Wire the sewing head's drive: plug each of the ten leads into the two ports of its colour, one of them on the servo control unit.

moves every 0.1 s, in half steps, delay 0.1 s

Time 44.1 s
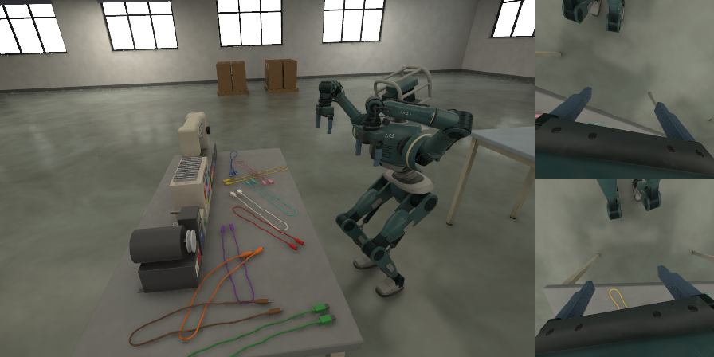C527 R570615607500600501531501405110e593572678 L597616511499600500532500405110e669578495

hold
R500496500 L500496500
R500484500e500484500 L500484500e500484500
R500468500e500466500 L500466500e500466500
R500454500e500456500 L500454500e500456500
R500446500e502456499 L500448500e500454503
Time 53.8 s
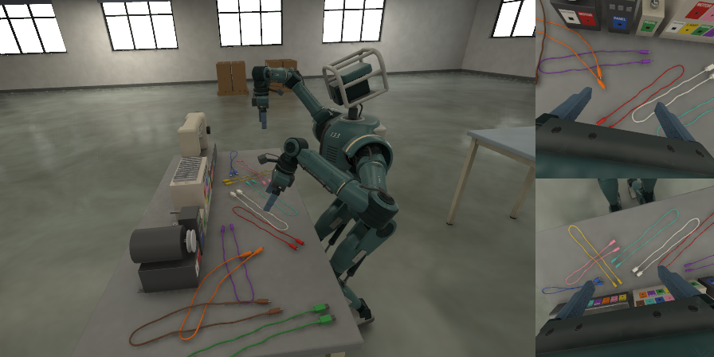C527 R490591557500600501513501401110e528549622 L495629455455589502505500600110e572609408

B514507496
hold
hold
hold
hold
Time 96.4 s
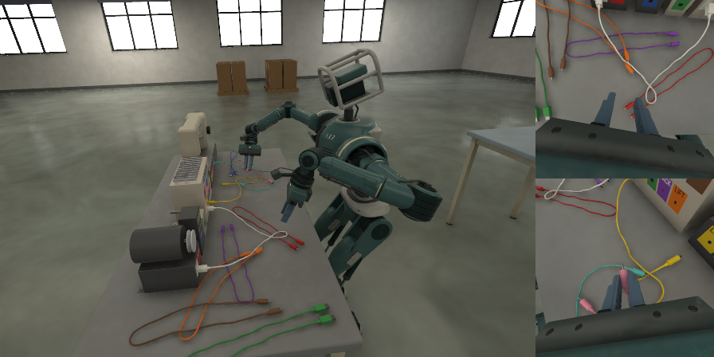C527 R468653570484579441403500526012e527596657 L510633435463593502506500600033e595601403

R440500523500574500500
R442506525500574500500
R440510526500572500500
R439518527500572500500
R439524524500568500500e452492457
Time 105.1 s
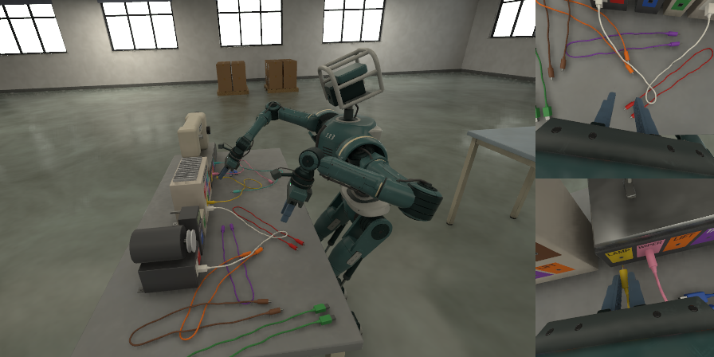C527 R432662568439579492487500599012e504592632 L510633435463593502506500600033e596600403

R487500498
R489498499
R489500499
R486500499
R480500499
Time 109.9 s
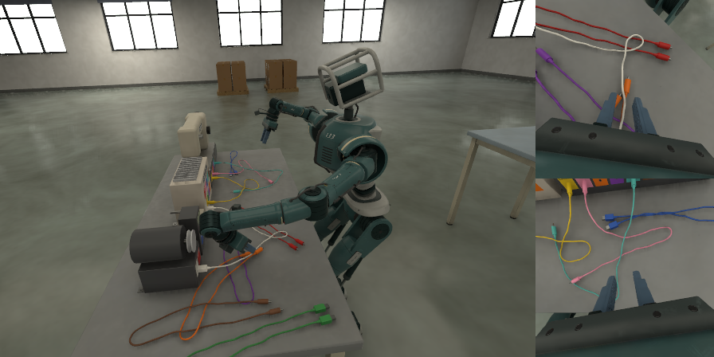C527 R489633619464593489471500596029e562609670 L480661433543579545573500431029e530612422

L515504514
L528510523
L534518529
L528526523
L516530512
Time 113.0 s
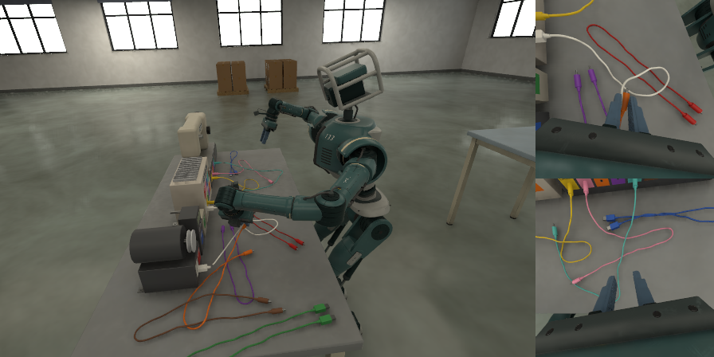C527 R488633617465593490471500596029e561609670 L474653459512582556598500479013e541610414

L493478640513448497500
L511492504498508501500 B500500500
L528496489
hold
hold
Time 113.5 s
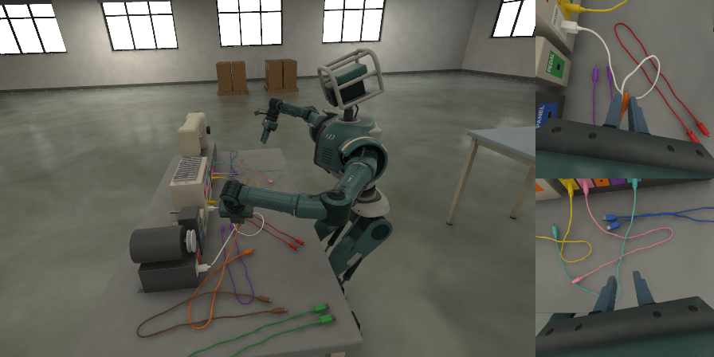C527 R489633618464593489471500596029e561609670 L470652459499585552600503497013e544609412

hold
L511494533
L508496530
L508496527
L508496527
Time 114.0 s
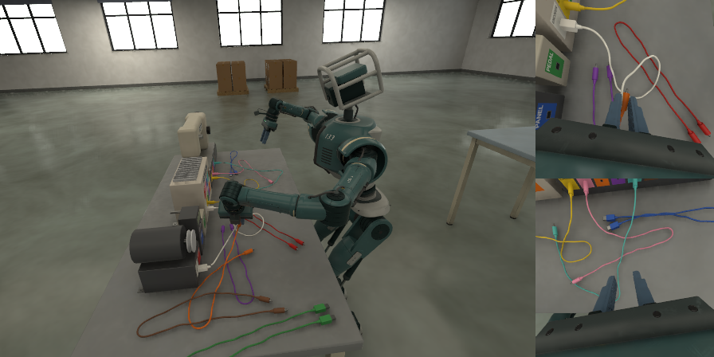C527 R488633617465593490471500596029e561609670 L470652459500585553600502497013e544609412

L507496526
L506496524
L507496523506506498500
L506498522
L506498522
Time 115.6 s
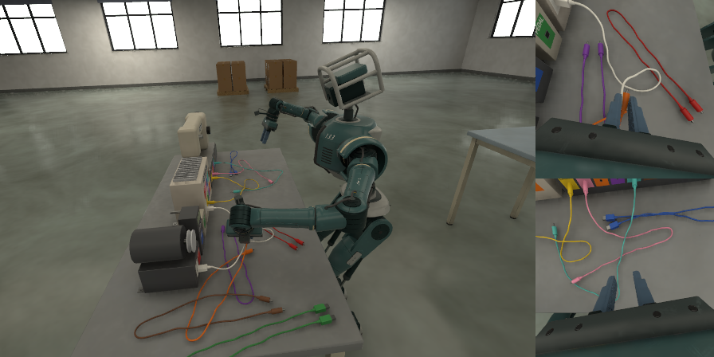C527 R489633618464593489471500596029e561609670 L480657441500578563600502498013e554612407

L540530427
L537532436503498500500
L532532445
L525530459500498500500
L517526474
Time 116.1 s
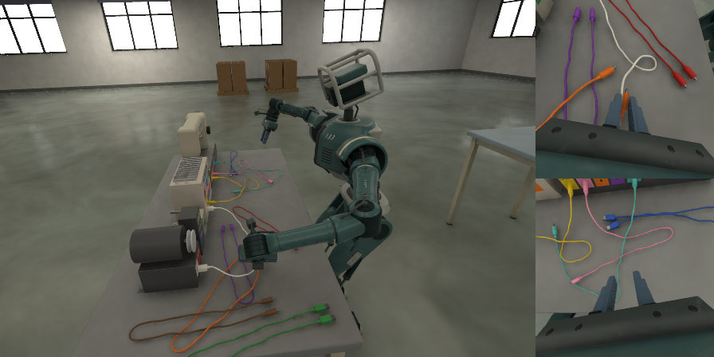C527 R488633618464593489471500596029e561609670 L490666423498576565600501501013e563614404

L508518485
L503510495499500498517
L500504500
L500502500500500500500
hold
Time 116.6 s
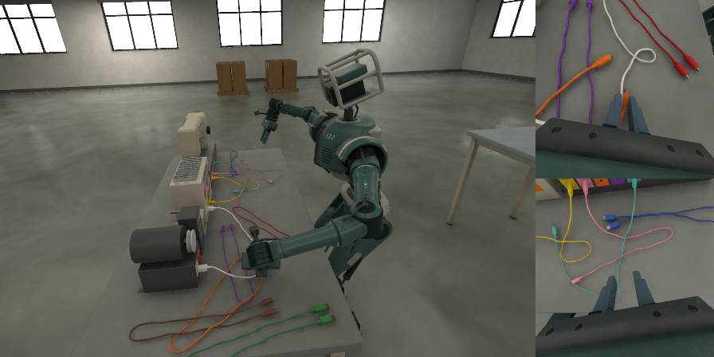C527 R489633618464593489471500596029e561609670 L491668421498576565600501501013e564615404

hold
hold
hold
hold
L500500500
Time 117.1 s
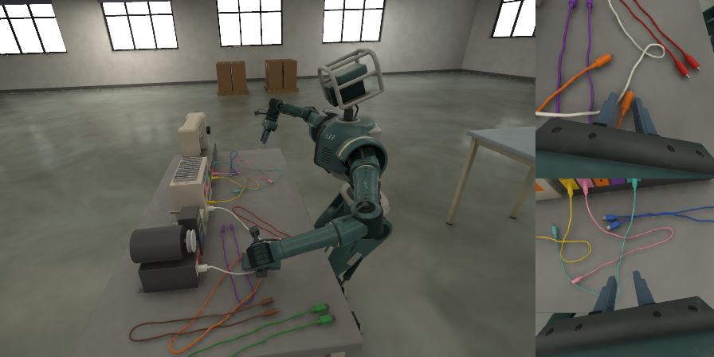C527 R489633618464593489471500596029e561609670 L491669421498576565600501501030e564615404

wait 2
L500496500497500500500
L500492503496502498500
L499484511492504499500
L500478521484508500500e502478496
L502478530479510500500e503482497
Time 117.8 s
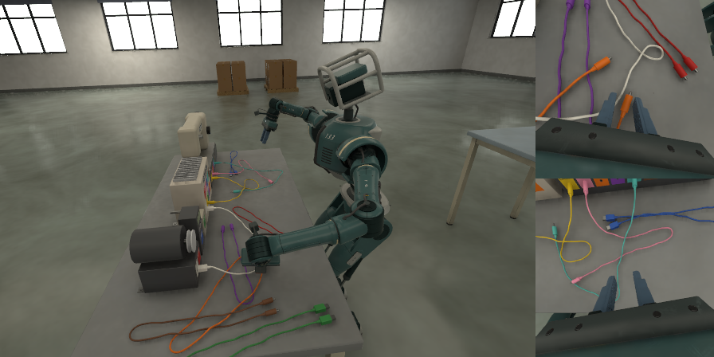C527 R488633618464593489471500596029e561609670 L491666423500579561600501499030e564614404

L503486540476512500497e499488498
L503500546477512501496
L501508547479512503497
L502516541482510500500
L501522531484506500497
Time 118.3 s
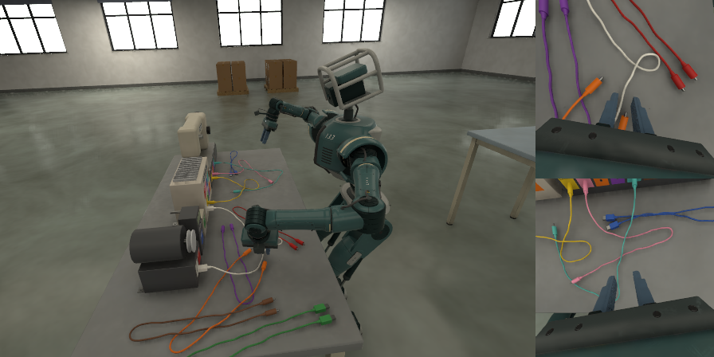C527 R489633618464593489471500596029e561609670 L492665434505591542599500488024e564610404

L502524520490504501500
L501522510496502501500
L500514503
L500508500
hold
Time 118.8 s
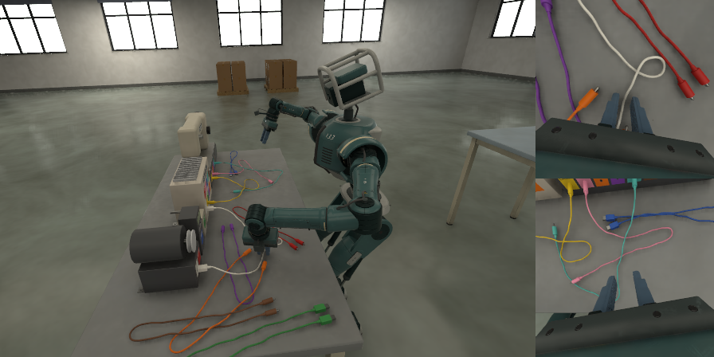C527 R489633618464593489471500596029e561609670 L492671438505593536599500486021e562611404

hold
L500502500500500500497
hold
L500502500500500500497
hold
L500502500500500500497
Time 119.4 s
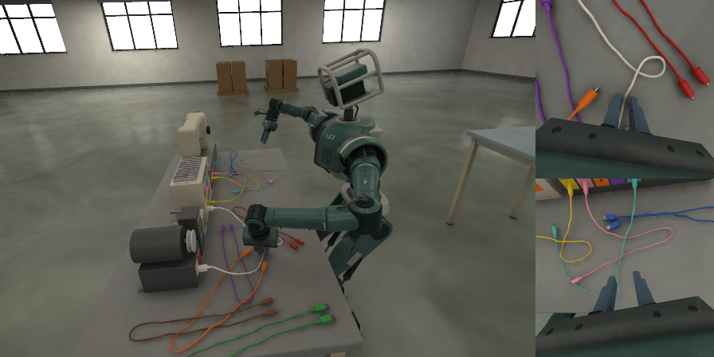C527 R489633618464593489471500596029e561609670 L492671438505593536599500486016e562611404

hold
L500502500500500500497
hold
L500502500500500500497
hold
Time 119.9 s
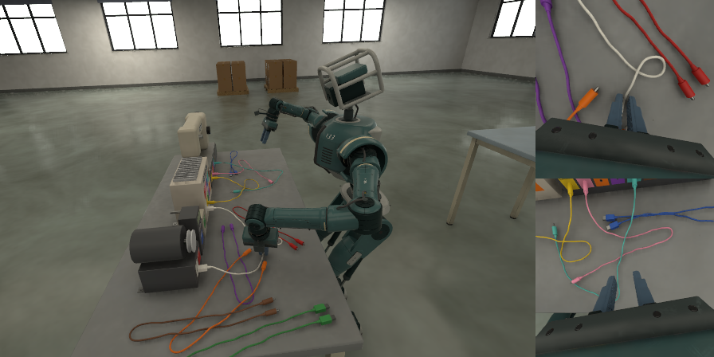C527 R489633618464593489471500596029e561609670 L492671438505593536599500486005e562611404

hold
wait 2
L498496501
L495490504500502500500
L488474513500506500500
L476462524500512500500
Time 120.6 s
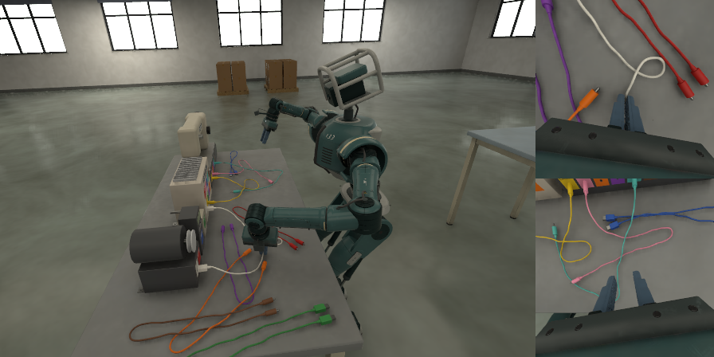C527 R488633618464593489471500596029e561609670 L492670438505593536599500485004e562611404

L462462533500516500500
L453470541500520500500
L447480546501522502500
L446490548501522502500
L449498548500522500500
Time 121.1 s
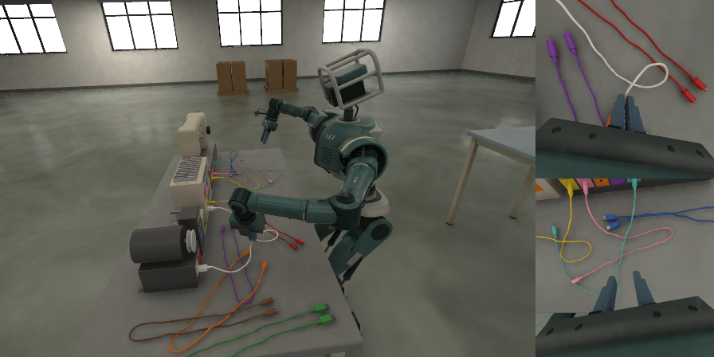C527 R488633618464593489471500596029e561609670 L481661448511593535595500469004e548611410

L453506547500522500500
L465520539500522500500
L480532528501520502500
L492532515501514502500
L501526504498508501500
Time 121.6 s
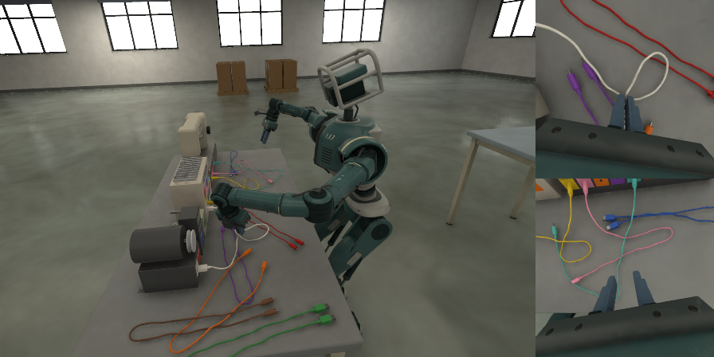C527 R488633618464593489471500596029e561609670 L471664459518593532587500450004e533613420

L504516502498504501500
L503508500
hold
hold
hold
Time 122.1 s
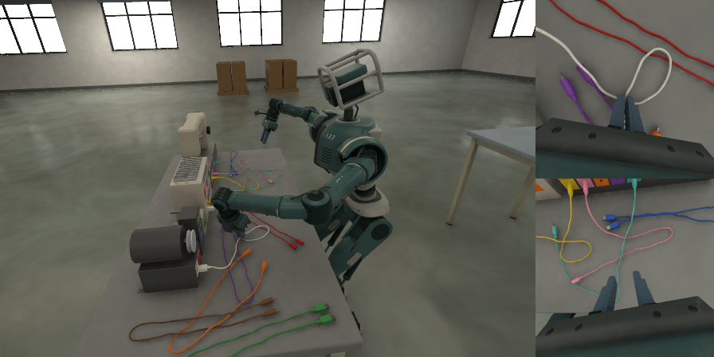C527 R488633618464593489471500596029e561609670 L471668459518593531585501447004e532615421

L500498500500500500520
hold
L500500500
hold
hold
hold
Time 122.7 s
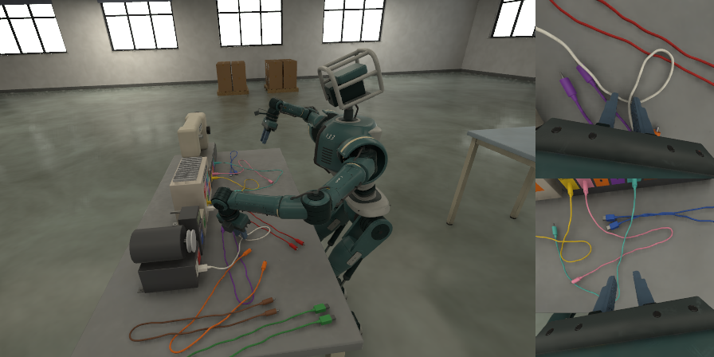C527 R488633618464593489471500596029e561609670 L471668459518593531585501447024e532615421

L499494498
L499486496
L498464486503498497500
L499438466510492494500e506472492
L504434441518484490514
L513452414525474486500
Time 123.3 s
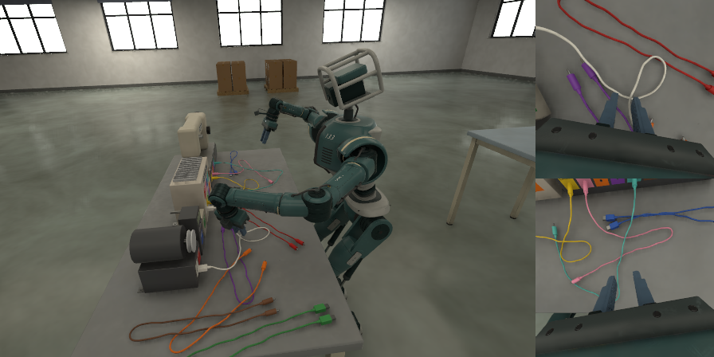C527 R488633618464593489471500596029e561609670 L471660456520592535586501449024e533611420

L519478403529472485500
L521502409528476489500
L517522437520482493500
L512538474
L505536496503498497500
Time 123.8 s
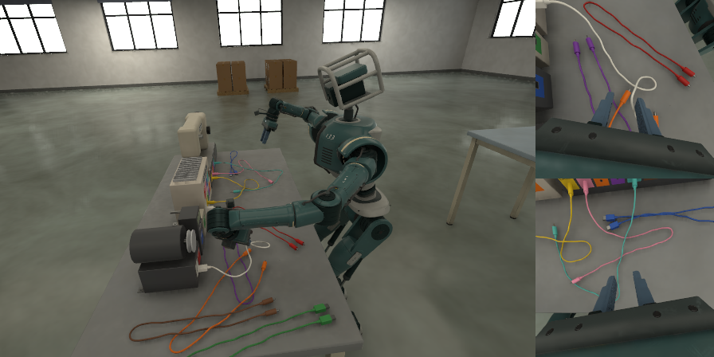C527 R489633618464593489471500596029e561609670 L475656433518578559595501469038e538613416

L501522502
L501510502
hold
hold
hold
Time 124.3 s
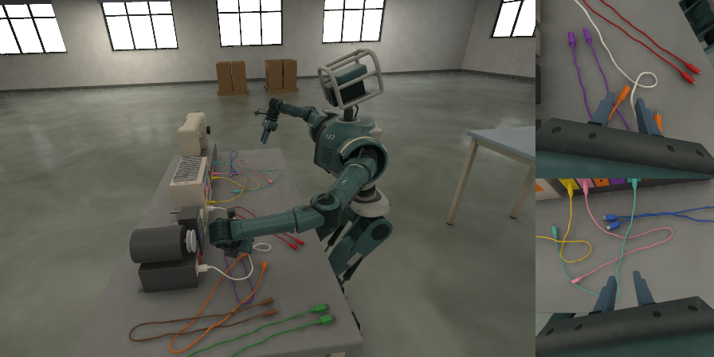C527 R488633618464593489471500596029e561609670 L476661433519577561595500470038e539615416

L503502513498498501500
L507508526496494501500
L509524529496494501500
L508536525497494500500
L505532514
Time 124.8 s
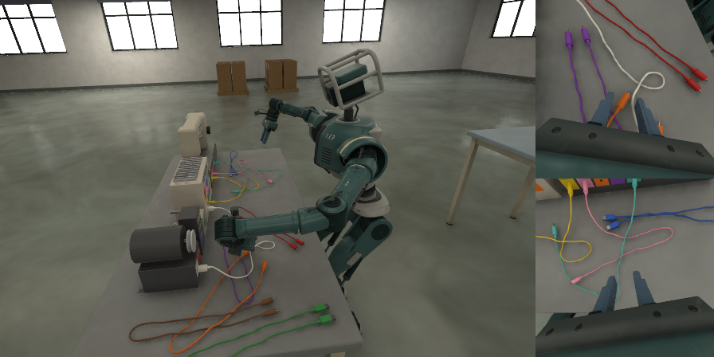C527 R489633618464593489471500596029e561609670 L477665438516579559596500474038e542616413

L501518504
L500508500
hold
hold
L500500500498500501462
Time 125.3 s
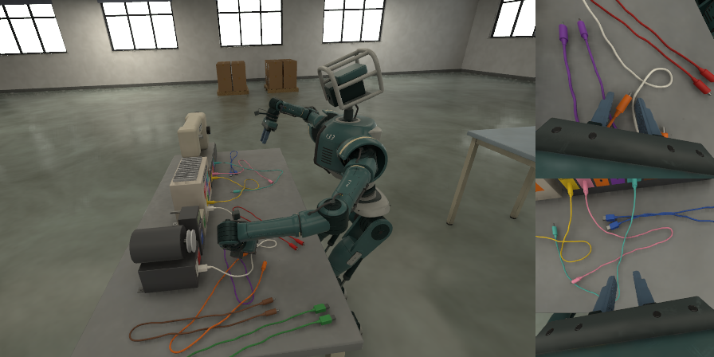C527 R488633618464593489471500596029e561609670 L478669439516579559597500475038e543618413

hold
hold
hold
hold
hold
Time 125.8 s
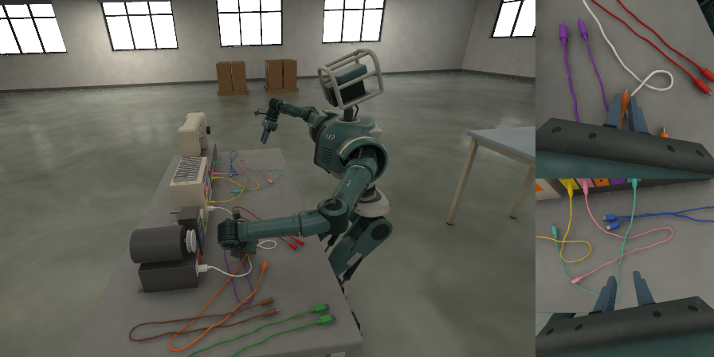C527 R488633618464593489471500596029e561609670 L478669439515579559597500475013e544618413

hold
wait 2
L498492501
L497480505
L491456524500492500500
L484440546500484500500
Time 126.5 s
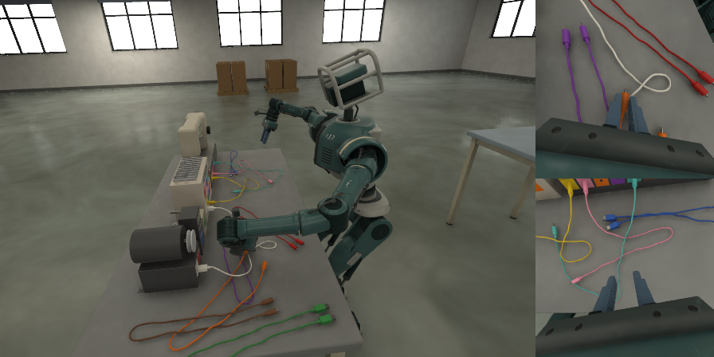C527 R488633618464593489471500596029e561609670 L477665440515579559597500476013e543617413

L477442571501474502500
L469450589503462500500e508482493
L467462596503454500500
L469472594503450500500
L469480592503448500500
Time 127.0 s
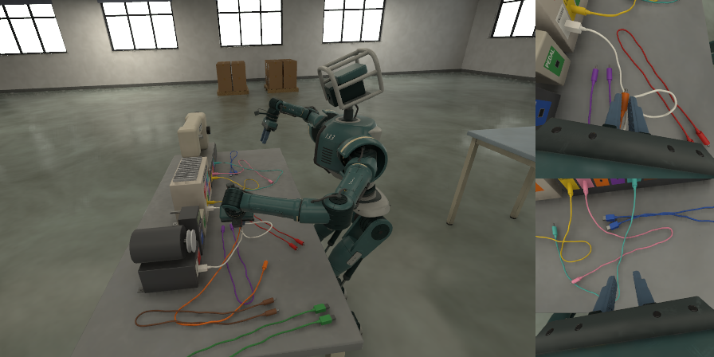C527 R488633618464593489471500596029e561609670 L470653462495580560600500508013e545612411

L469484589501446502500
L469490589501444502500
L469492586501442502500
L471496585502442499500
L472496583502442499500e448478535
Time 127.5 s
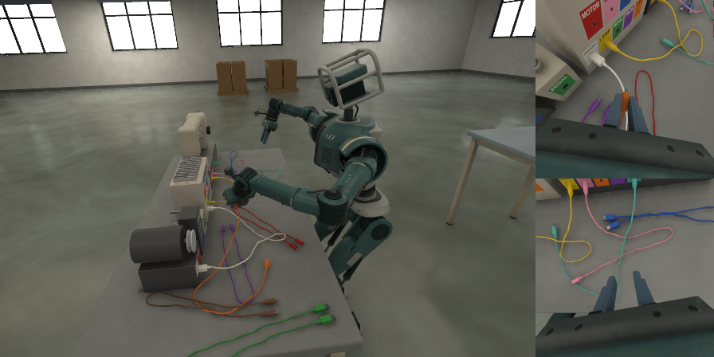C527 R489633618464593489471500596029e561609670 L462649486465579550582501557013e542610413

L472498580500442500500e438474544
L472500580500442500500
L472502583500444500500
L471504585501444502500
L471506585501446502500
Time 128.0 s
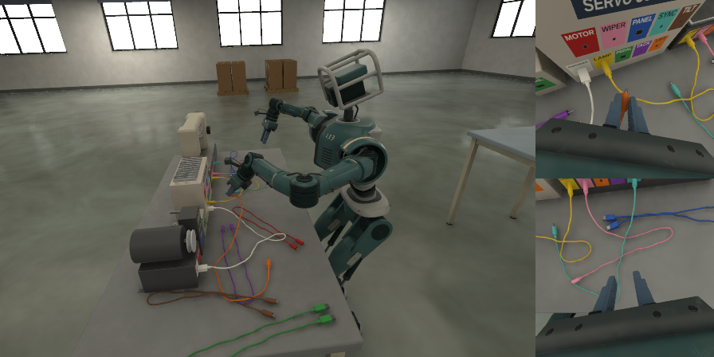C527 R488633618464593489471500596029e561609670 L454649509444579525542501591013e524605428

L472508586502448499500
L470512590502450499500
L467516590500456500500
L464518580500466500500
L459520565501474502500
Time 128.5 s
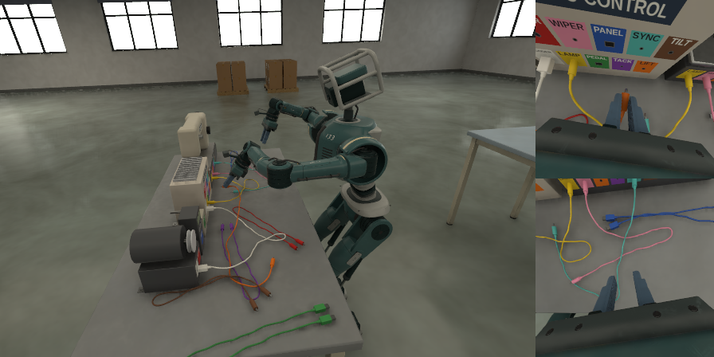C527 R488633618464593489471500596029e561609670 L445653533439579498498501600013e507607461

L461520540501484502500
L466518519500492500500
L476510506
L487504501
hold
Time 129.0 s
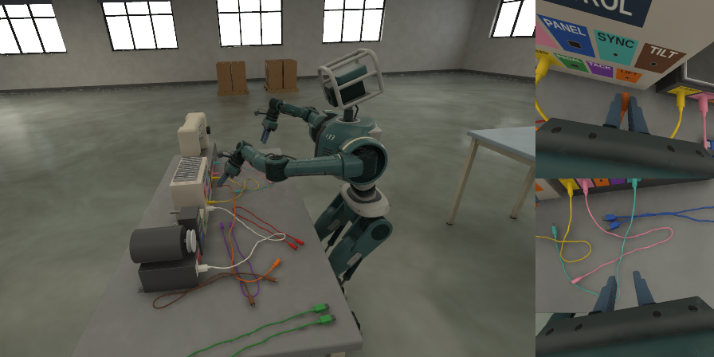C527 R488633618464593489471500596029e561609670 L436657541439579492487501599013e505610479

hold
hold
L485502495501502502500
L471502491
L475502493
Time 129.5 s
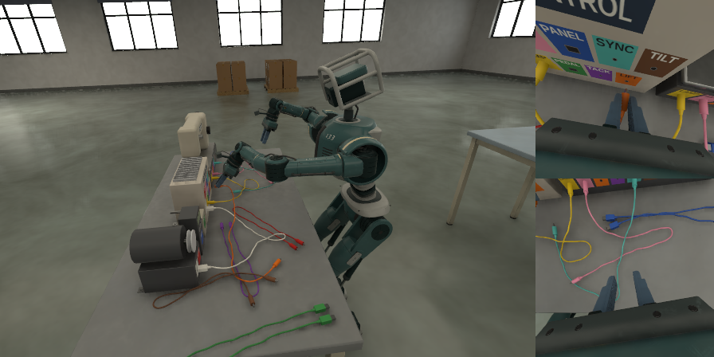C527 R489633618464593489471500596029e561609670 L434657540438578493488500599013e505610479

L486500499
L489500499498500501500
L487500498
L483500496
L478500496
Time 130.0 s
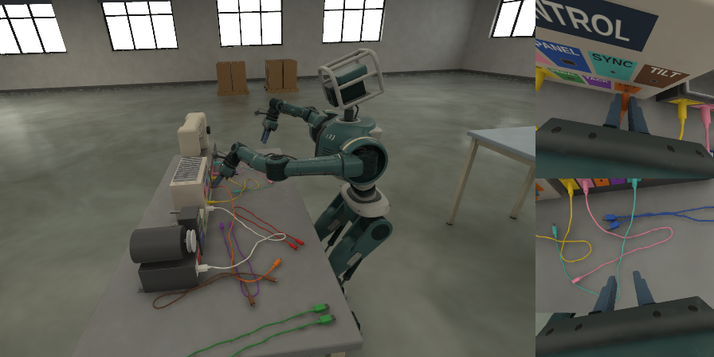C527 R489633618464593489471500596029e561609670 L430657539439579492488501599013e506610481

L475502496
L469502495
L472502495
L478502496
L487502498
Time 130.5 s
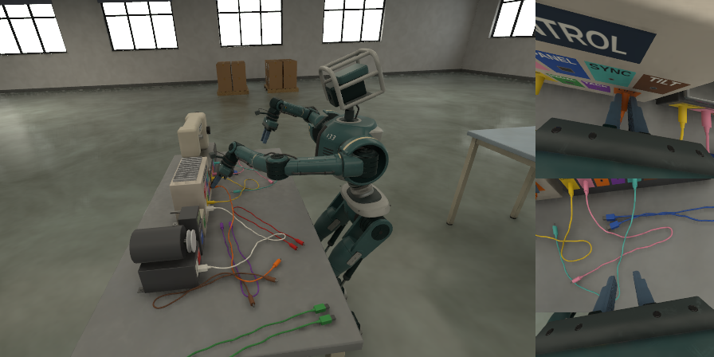C527 R489632618464593489471500596029e561609670 L429657539440580492488501599013e506610484

L499502498
L500502500
hold
hold
hold
L499502498500500500517
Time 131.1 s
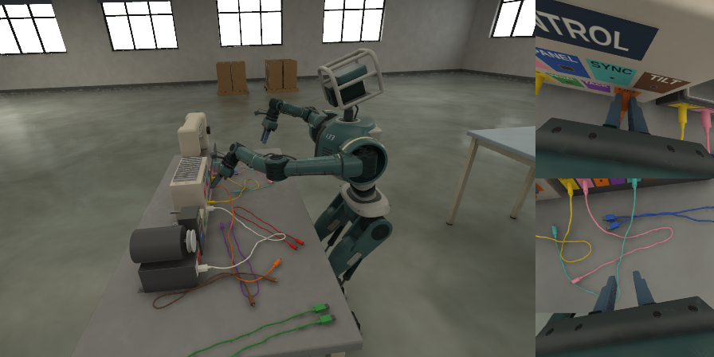C527 R488633618464593489471500596029e561609670 L429657539438578492488501599013e505610482

hold
hold
hold
L501498502
L506492500
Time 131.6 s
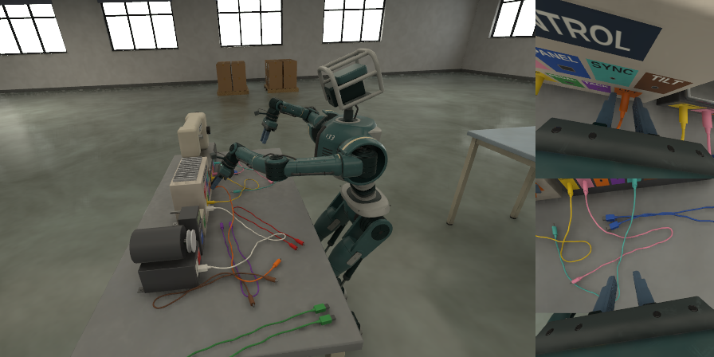C527 R488633618464593489471500596029e561609670 L429657539438578492488501599030e506610482

L513482497500502500500
L527468476500508500500
L540458452500516500503
L539468423500528500500e515478375
L532486403500540500500e532490357
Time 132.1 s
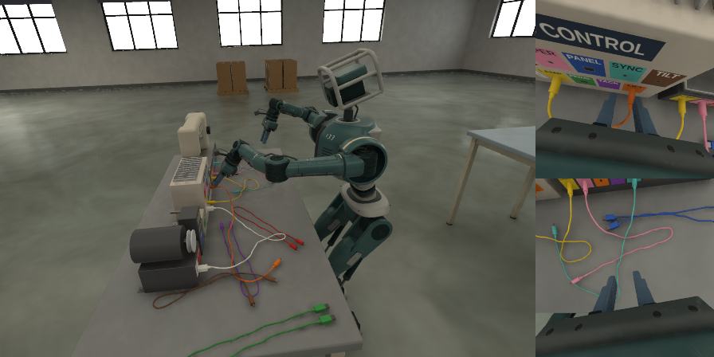C527 R488633618464593489471500596029e561609670 L435651534438578496495501600032e506607471

L526496397502548499500e546498356
L526500400502554499500
L526500402500556500500
L525502404499556498500
L525504404499556498500
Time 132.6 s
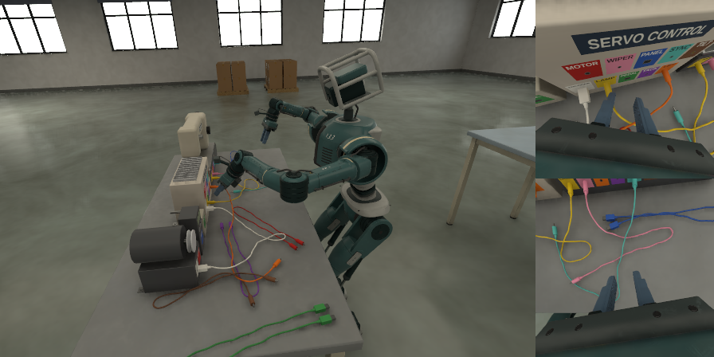C527 R489633618464593489471500596029e561609670 L444649505444578527544500590033e523607429

L526506402500556500500
L526510400500552500500
L525516401497548500500
L524526409497542500500
L520536426500532500500
